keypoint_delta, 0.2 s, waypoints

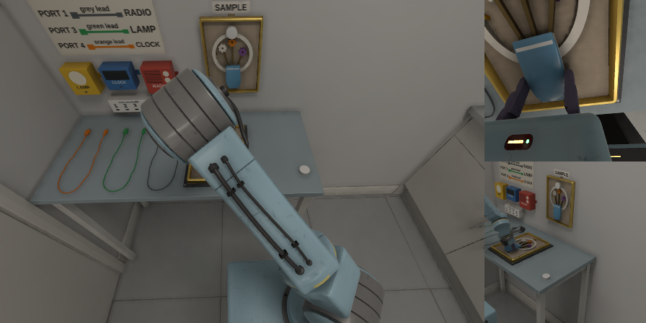R -61 633 499, -1 93 36, 100 0 2, 57. Camera 671, 0 78 62, 100 0 0

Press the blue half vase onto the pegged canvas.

R500508500510500500491500500
